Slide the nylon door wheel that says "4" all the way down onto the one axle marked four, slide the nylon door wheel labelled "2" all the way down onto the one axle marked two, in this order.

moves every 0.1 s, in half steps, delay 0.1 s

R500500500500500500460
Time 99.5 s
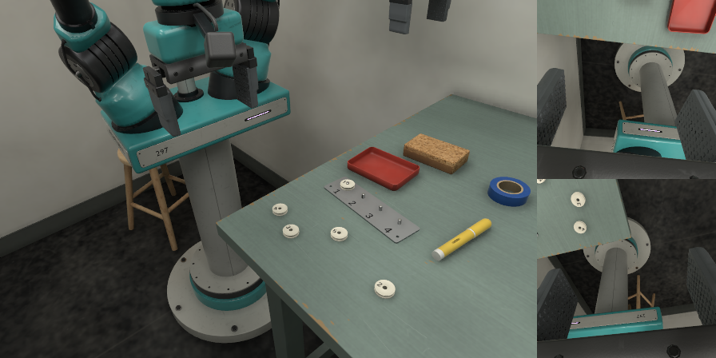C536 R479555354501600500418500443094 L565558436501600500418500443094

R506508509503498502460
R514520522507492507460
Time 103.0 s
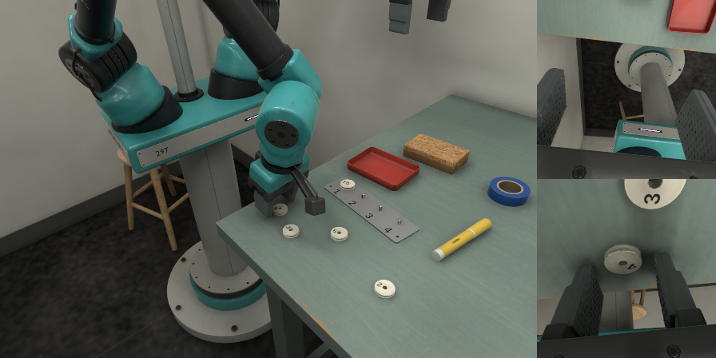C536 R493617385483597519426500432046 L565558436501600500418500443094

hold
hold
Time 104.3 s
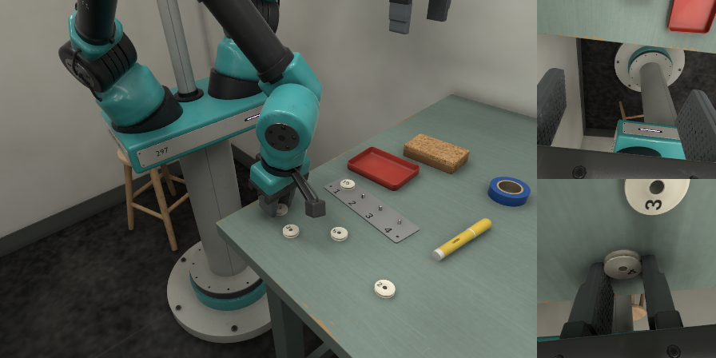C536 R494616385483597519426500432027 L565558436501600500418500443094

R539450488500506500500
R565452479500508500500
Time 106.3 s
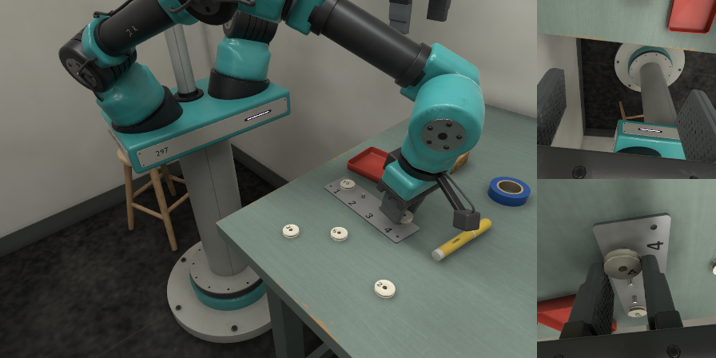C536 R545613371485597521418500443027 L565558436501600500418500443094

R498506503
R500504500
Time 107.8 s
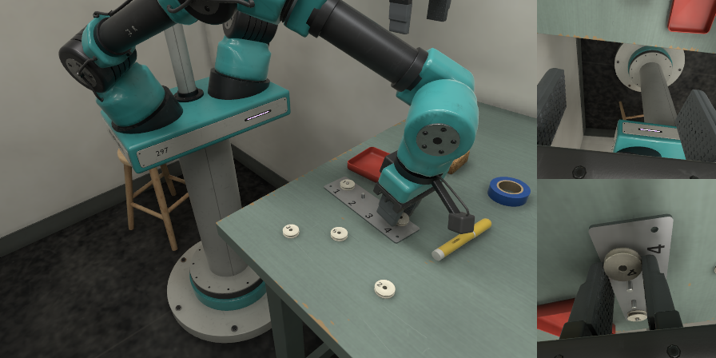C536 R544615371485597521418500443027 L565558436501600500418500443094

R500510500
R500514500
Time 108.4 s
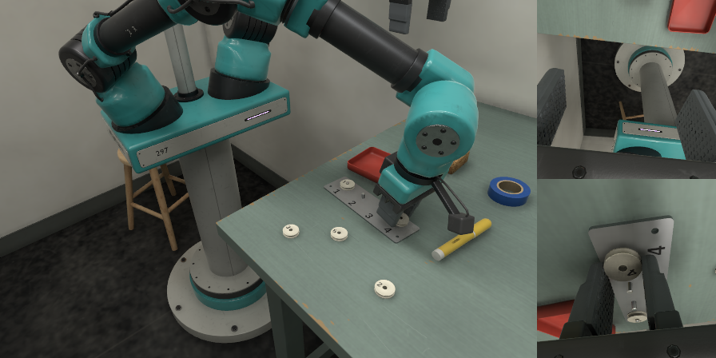C536 R544615371485597521418500443027 L565558436501600500418500443094

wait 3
R499500502495500497500
R499502502490500493500
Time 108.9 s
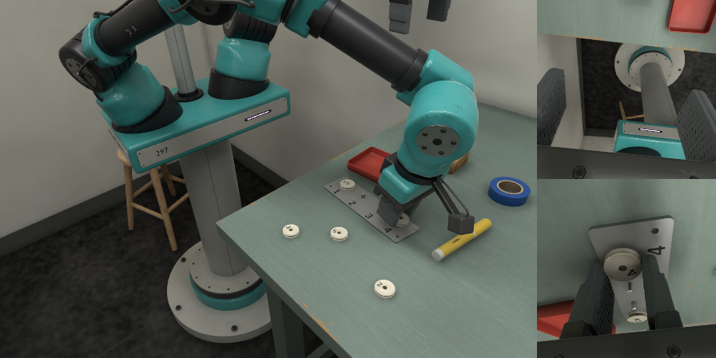C536 R544615371486597519418500443027 L565558436501600500418500443094

R499502502487500491500
R500502500485500490500
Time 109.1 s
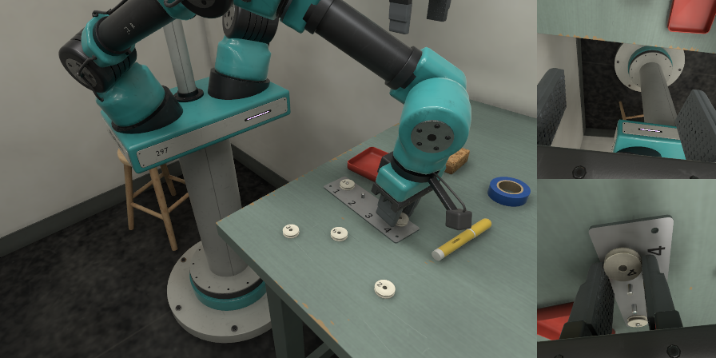C536 R544615372490598515418500443027 L565558436501600500418500443094

R500502500487500491500
R500502500488500492500
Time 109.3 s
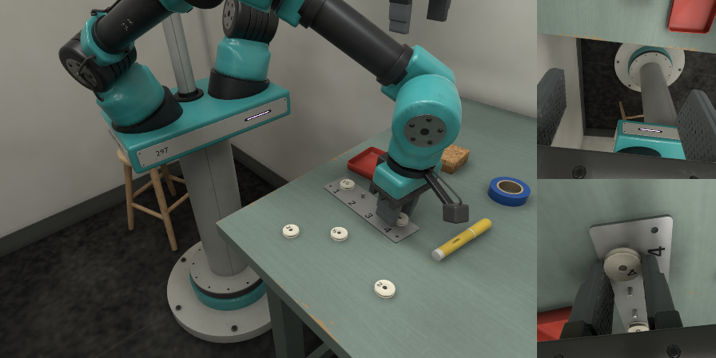C536 R544616372493599509418500443027 L565558436501600500418500443094

hold
hold
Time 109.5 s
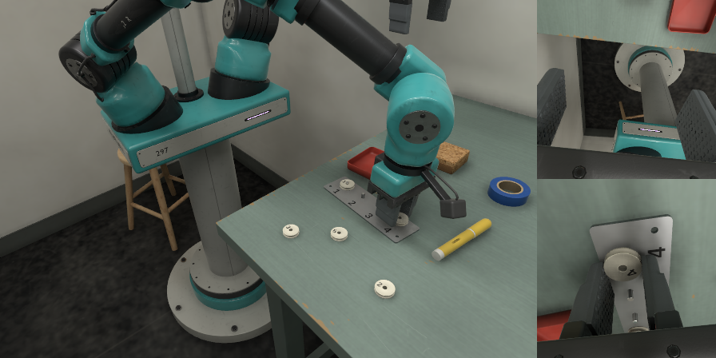C536 R544616372495600507418500443027 L565558436501600500418500443094

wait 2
R500504500
R500508500
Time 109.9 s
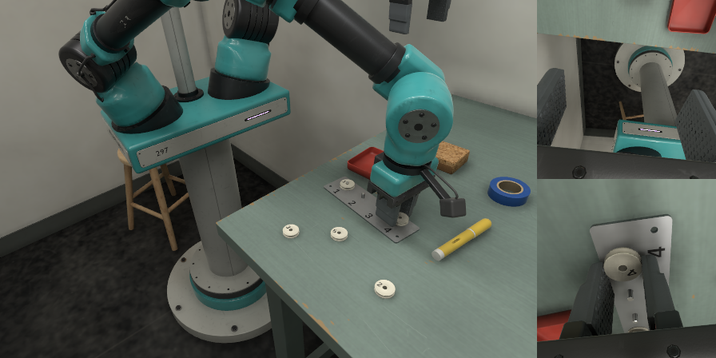C536 R544616372495600507418500443027 L565558436501600500418500443094

R500508500
R500506500
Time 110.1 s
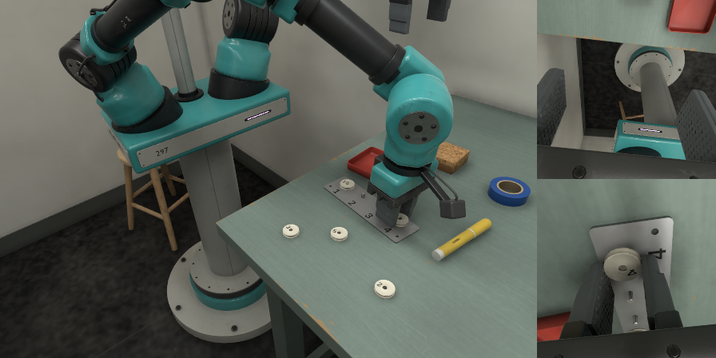C536 R544617372495600507418500443027 L565558436501600500418500443094

R500508500
R500508500
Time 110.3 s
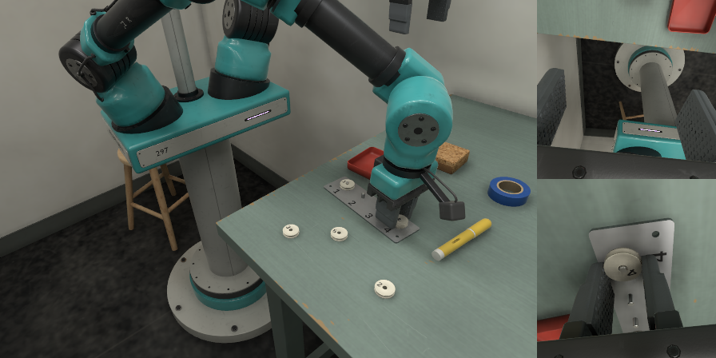C536 R544617372495600507418500443027 L565558436501600500418500443094

hold
R500508500500500500500
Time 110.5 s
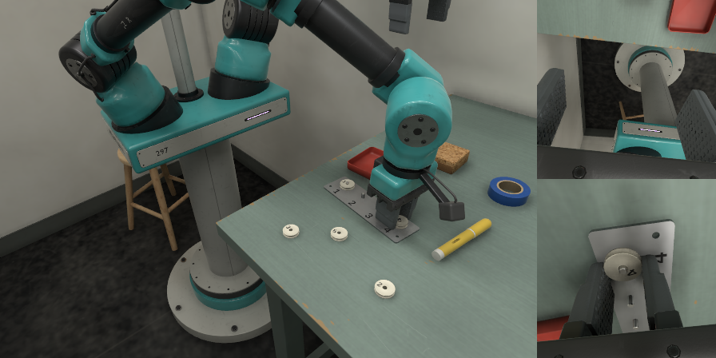C536 R544617372496600506418500443027 L565558437501600500418500443094

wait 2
R500504500
R500500500500500500510
R500500500500500500507
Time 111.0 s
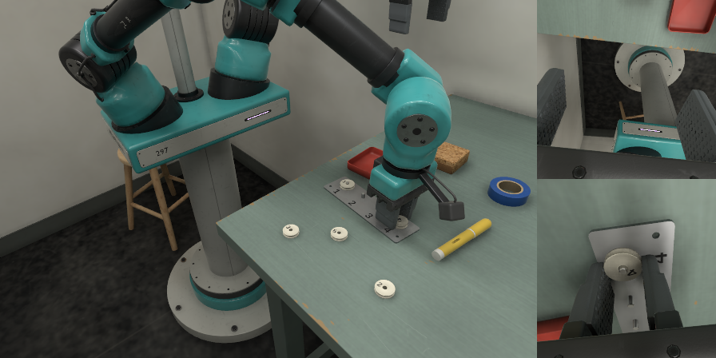C536 R544617372496600506418500443027 L565558436501600500418500443094

hold
hold
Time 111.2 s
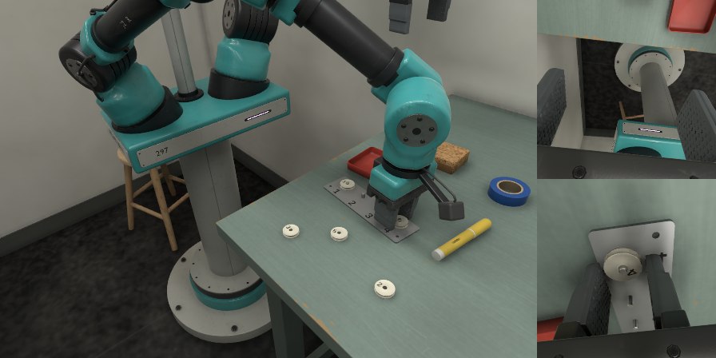C536 R544618372496600506418500443034 L565558436501600500418500443094

hold
hold
R498482499500500500512
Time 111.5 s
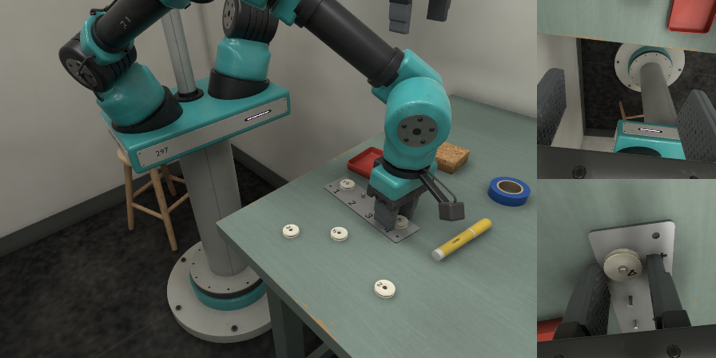C536 R544617372496600506418500443034 L565558436501600500418500443094

R496464495502500501500
R489454473505502503500
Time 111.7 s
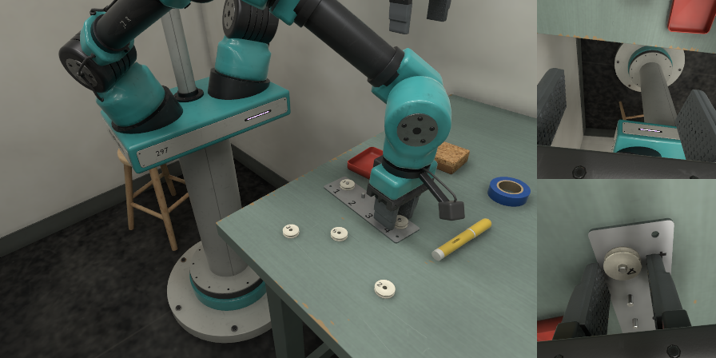C536 R544615371496600506418500443039 L565558436501600500418500443094

R479458445510502507500
R467472420512502508500
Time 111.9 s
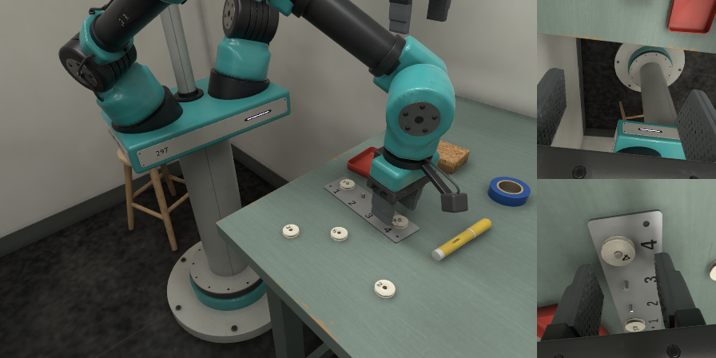C536 R542610367494599509417500444046 L565558436501600500418500443094

R463492408512502508500
R461506401512504508500
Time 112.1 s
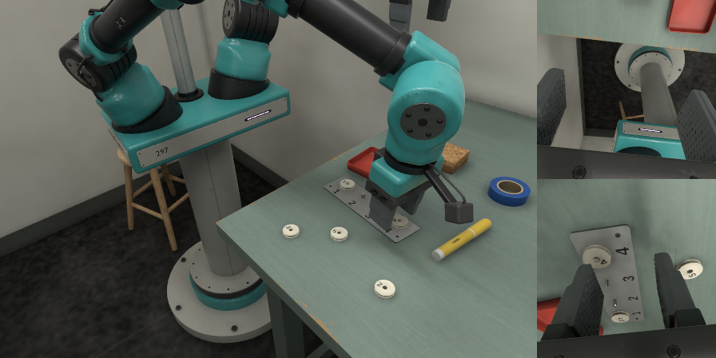C536 R538607358491599513417500444046 L565558436501600500418500443094

R463510408512502508500
R471514429508502506500
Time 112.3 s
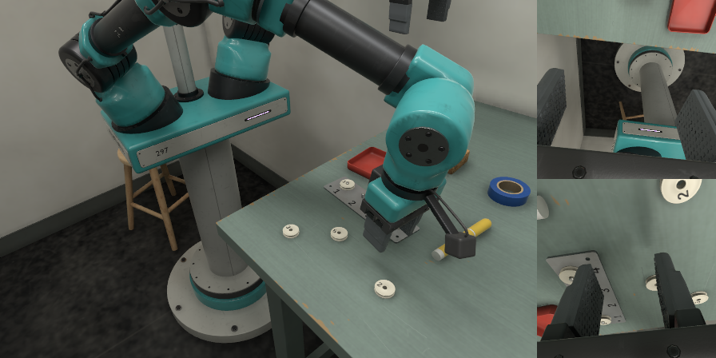C536 R534608347488598518416500446046 L565558436501600500418500443094

R479516452505502503500
R491510477
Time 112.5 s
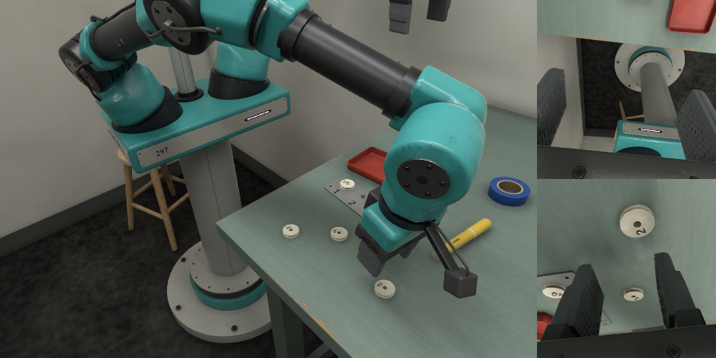C536 R531610340487597521416500446046 L565558436501600500418500443094

hold
R500500500
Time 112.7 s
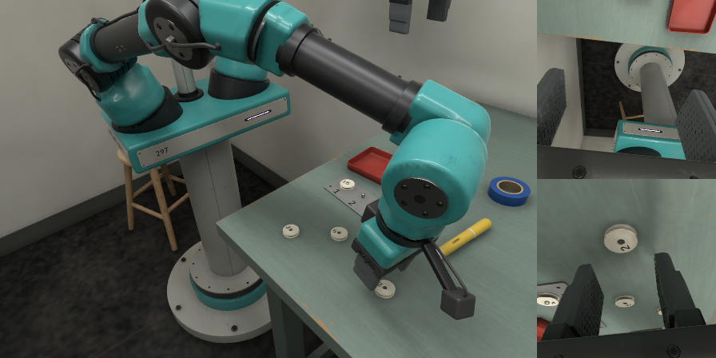C536 R531610338487597522416500446046 L565558436501600500418500443094

hold
hold
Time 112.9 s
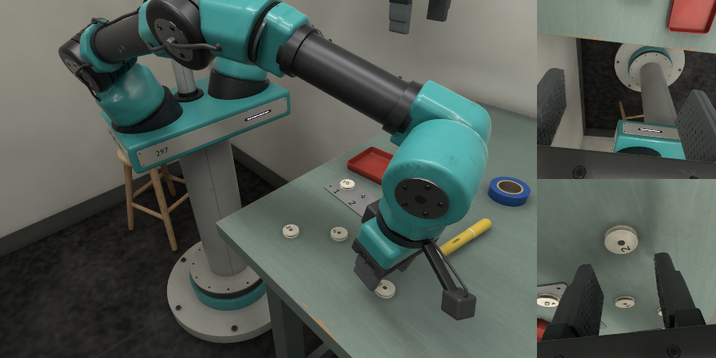C536 R531610338486597522416500446046 L565558436501600500418500443094

R501512503
R499522504
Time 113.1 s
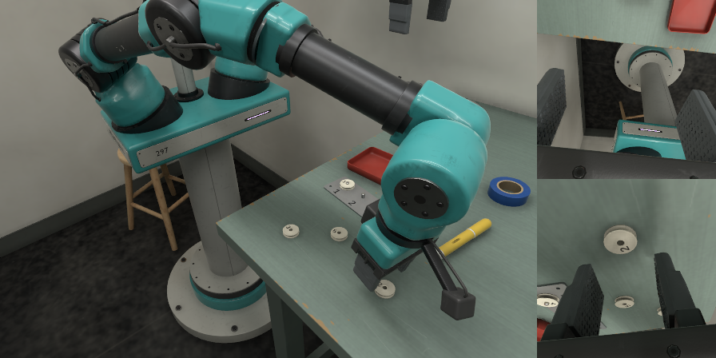C536 R531611338487597521416500446046 L565558436501600500418500443094

R501524503502500501500
R501520503
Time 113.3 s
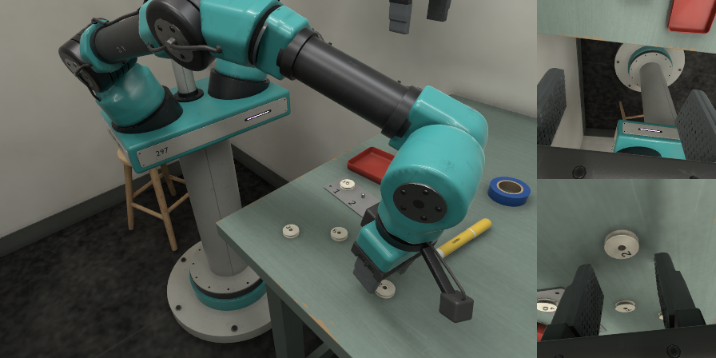C536 R530613339486597522416500446046 L565558436501600500418500443094

R499520502
R500516500
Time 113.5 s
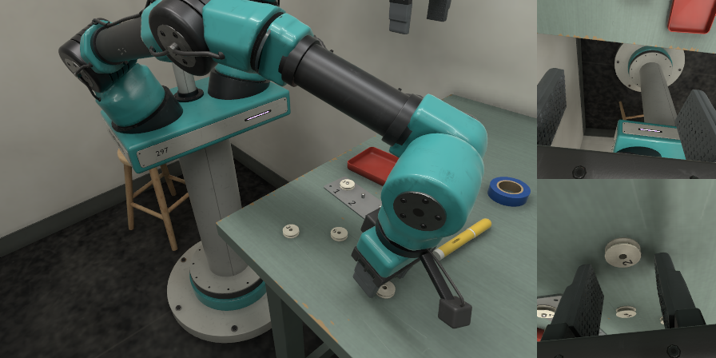C536 R531616339486597522416500446046 L565558437501600500418500443094

hold
R500502500
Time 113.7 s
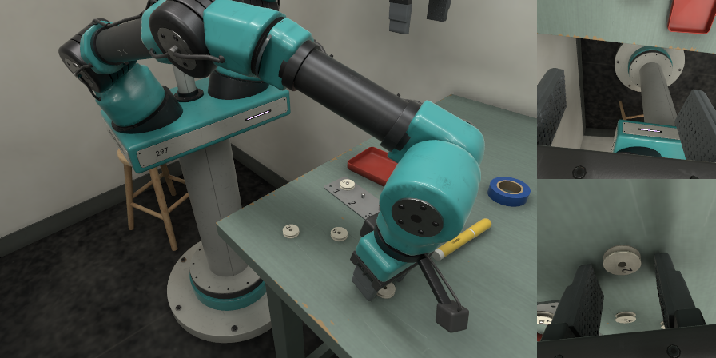C536 R531617339486596522416500446046 L565558436501600500418500443094

hold
hold
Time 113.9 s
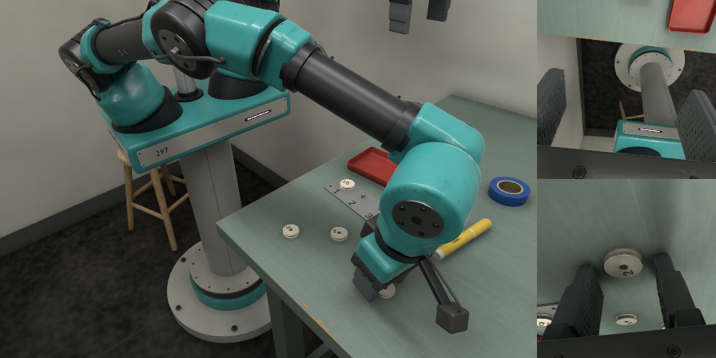C536 R530617339486597522416500446046 L565558436501600500418500443094

R500500500500500500460
R500500500500500500460
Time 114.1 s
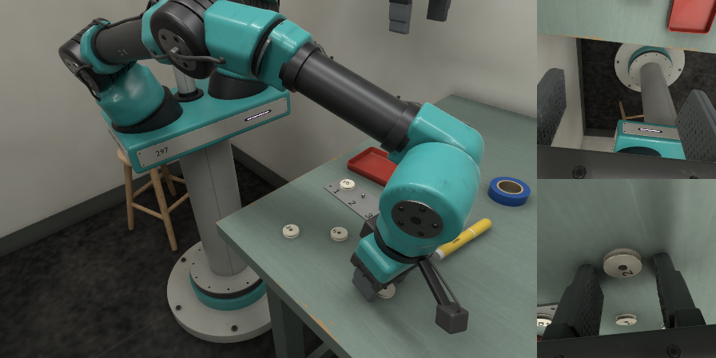C536 R530617339486597522416500446044 L565558436501600500418500443094

R500500500500500500460
hold
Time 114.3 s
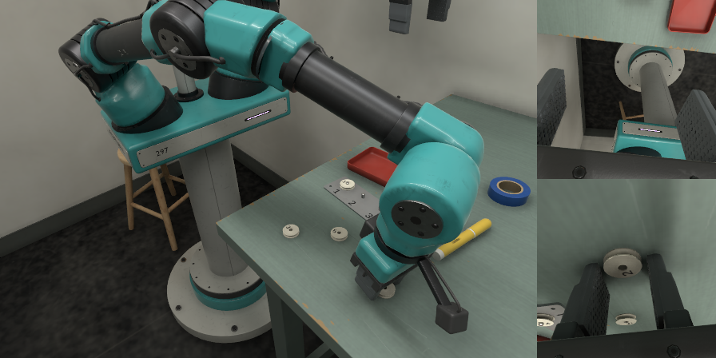C536 R530617339486597522416500446028 L565558436501600500418500443094

hold
hold
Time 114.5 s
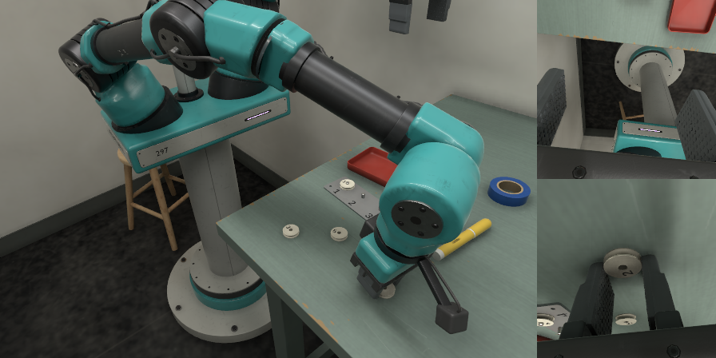C536 R530617339486597522416500446027 L565558436501600500418500443094

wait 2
R501478506
R503458517
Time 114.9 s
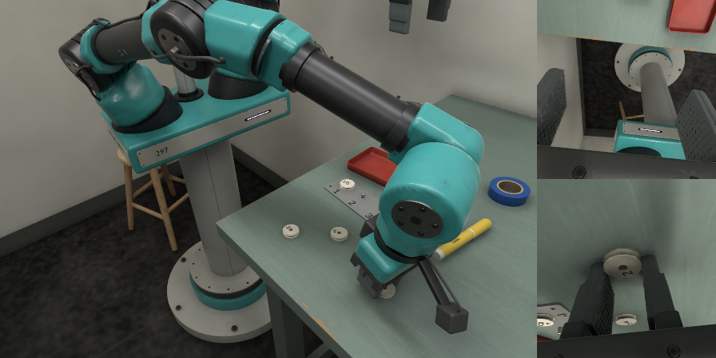C536 R530616339486597522416500446027 L565558436501600500418500443094

R505448547
R506452577
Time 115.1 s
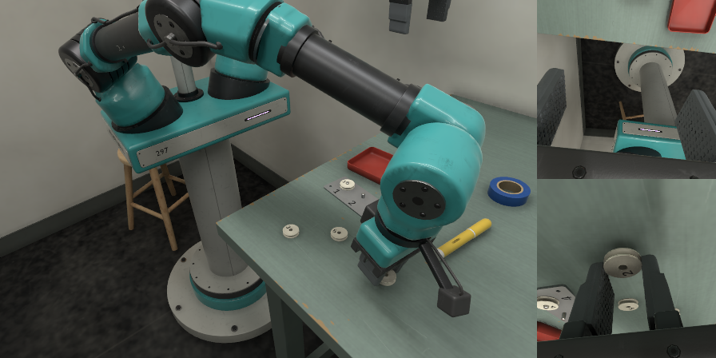C536 R531610344486597522416500446027 L565558436501600500418500443094

R509468598
R509490608
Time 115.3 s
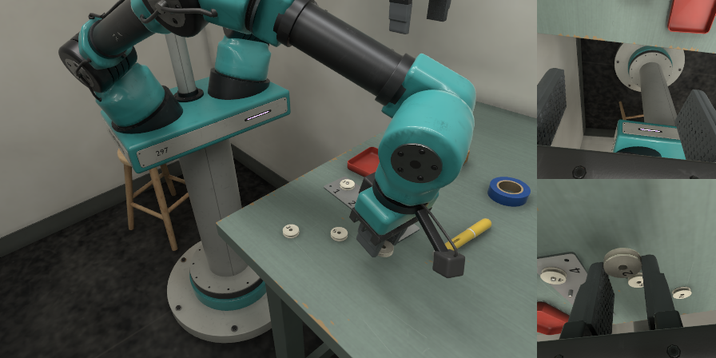C536 R532606354486597522416500446027 L565558436501600500418500443094

R510500610
R509502605
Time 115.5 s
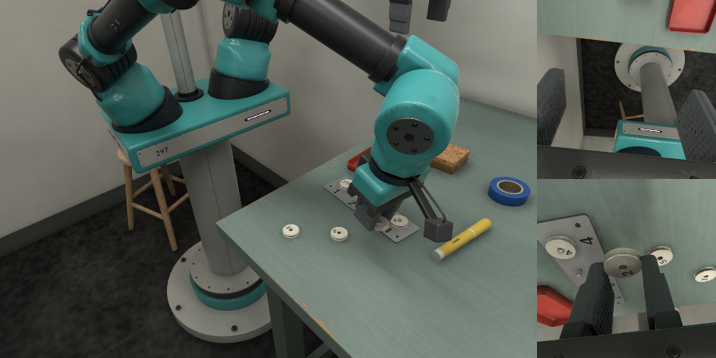C536 R533606367486597522416500446027 L565558436500600500418500443094

R508510595500500500500
R506518577
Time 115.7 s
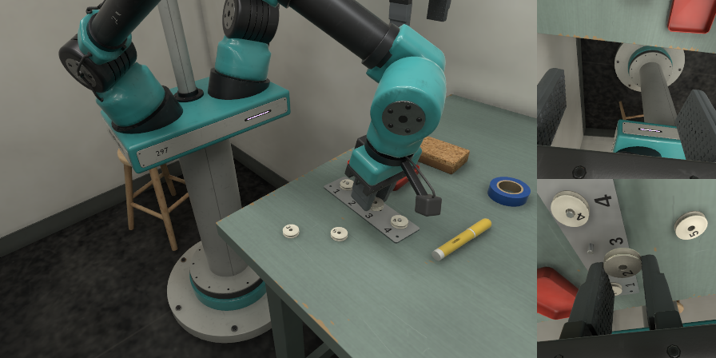C536 R534607377486597521416500446027 L565558436501600500418500443094

R504524558
R504522541
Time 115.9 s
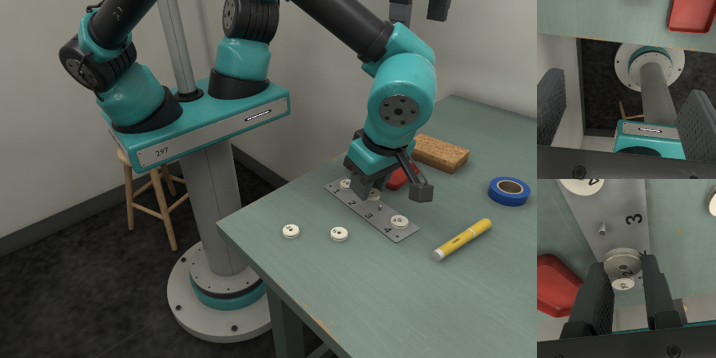C536 R534610384486597522416500446027 L565558436501600500418500443094

R503512521
R501504506
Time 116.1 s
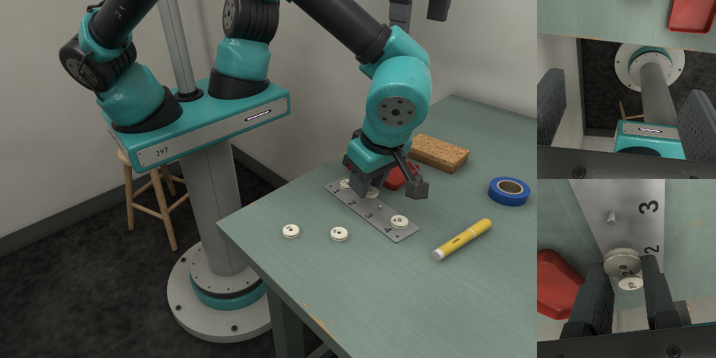C536 R535611387486597522416500446027 L565558436501600500418500443094

hold
hold
R492504512
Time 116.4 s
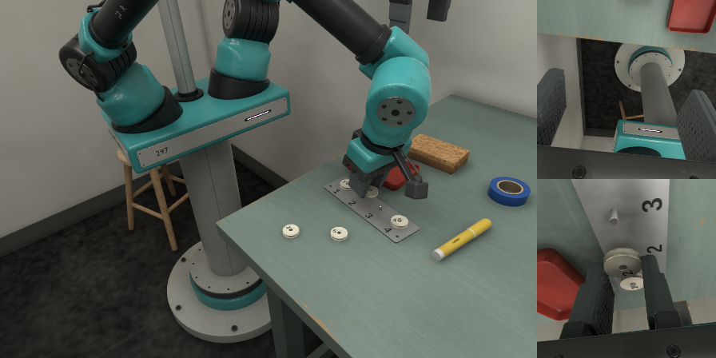C536 R535612387486597522416500446027 L565558436501600500418500443094

R485506522
R490508518
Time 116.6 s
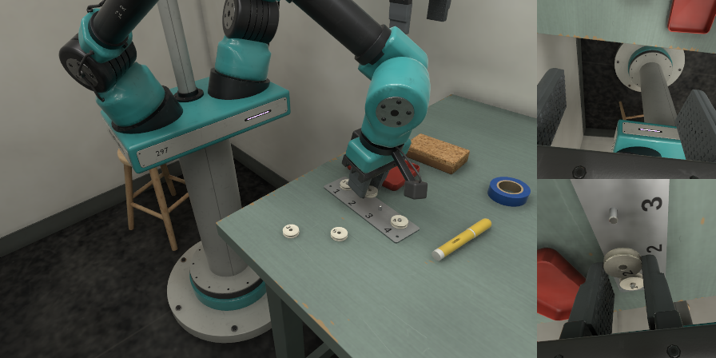C536 R533612389486597522416500446027 L565558437501600500418500443094

R496508507
R499506502
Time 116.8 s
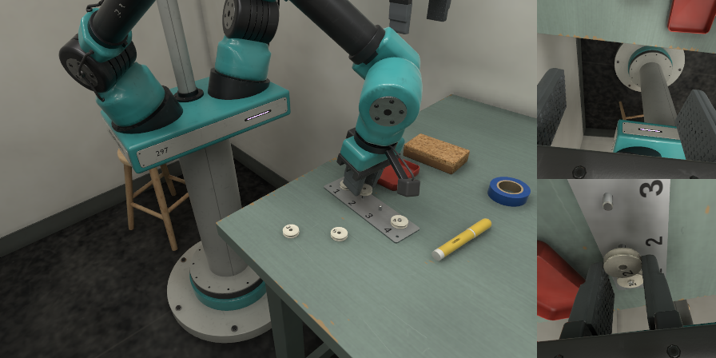C536 R533613390486597522416500446027 L565558436501600500418500443094

hold
hold
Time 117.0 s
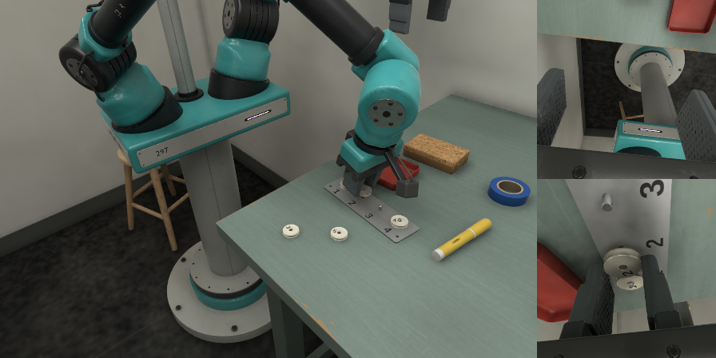C536 R532614390486597522416500446027 L565558436501600500418500443094

hold
R500502500
R500504500
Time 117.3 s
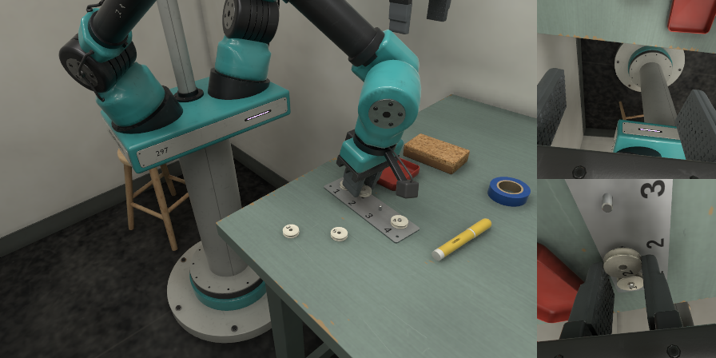C536 R533614390486597522416500446027 L565558436501600500418500443094

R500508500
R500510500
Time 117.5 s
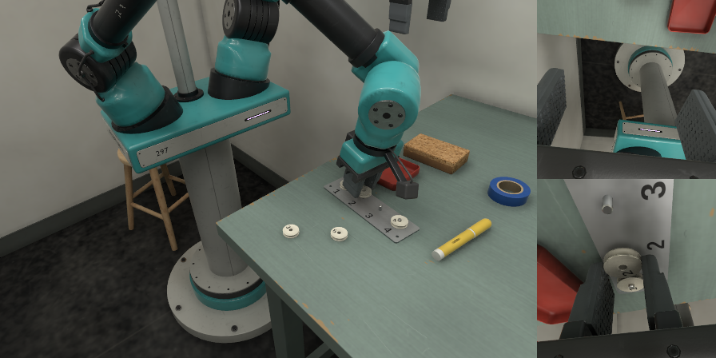C536 R533615390486597522416500446027 L565558436501600500418500443094

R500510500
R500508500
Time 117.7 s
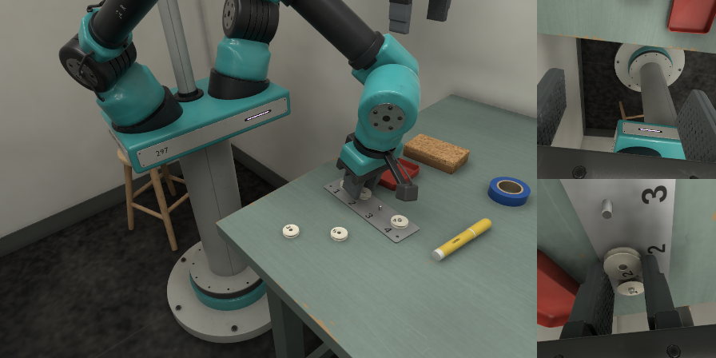C536 R533615390486597522416500446027 L565558436501600500418500443094

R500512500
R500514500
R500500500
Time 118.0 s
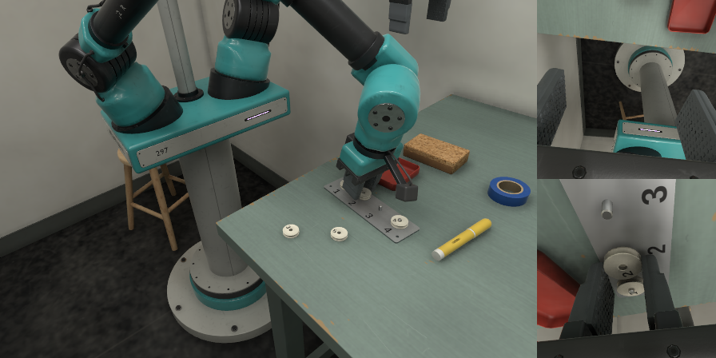C536 R533615390486597522416500446027 L565558437501600500418500443094

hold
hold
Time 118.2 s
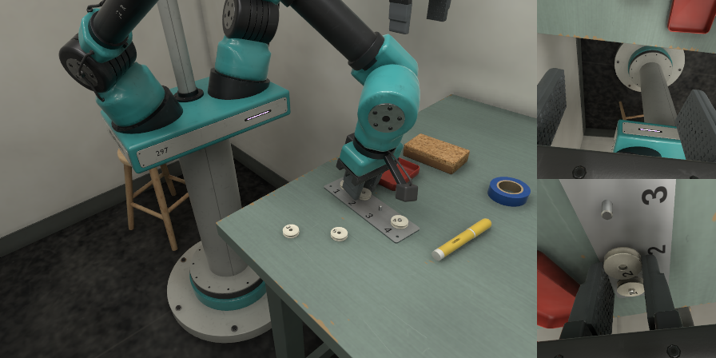C536 R532615390486597522416500446027 L565558436501600500418500443094

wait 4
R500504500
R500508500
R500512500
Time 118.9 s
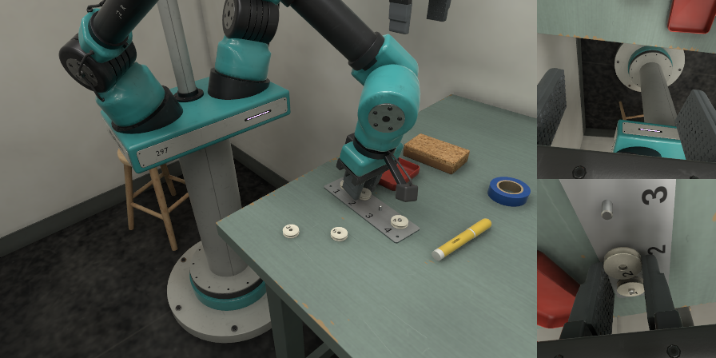C536 R533615390486597522416500446027 L565558437501600500418500443094

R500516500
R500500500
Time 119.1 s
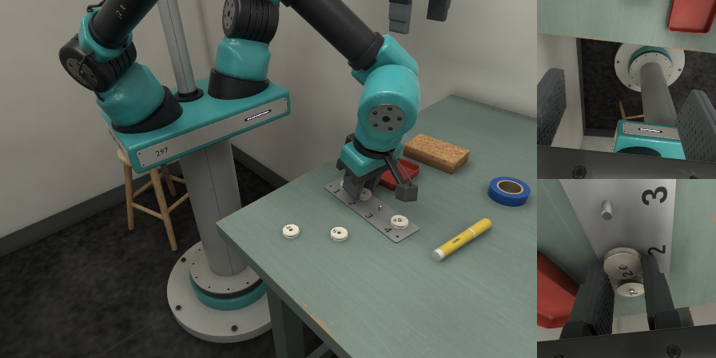C536 R533616390486597521416500446027 L565558437501600500418500443094

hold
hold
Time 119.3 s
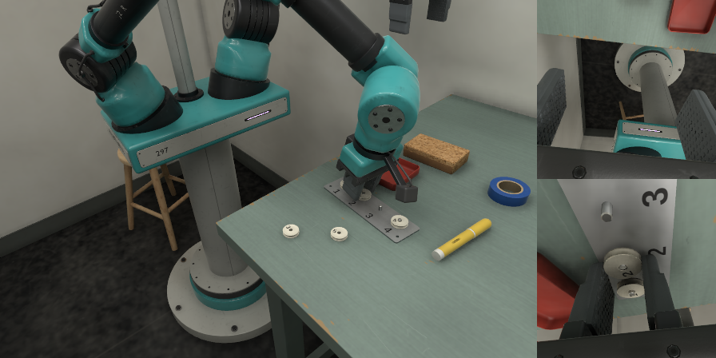C536 R533615390486597522416500446027 L565558437501600500418500443094

hold
hold
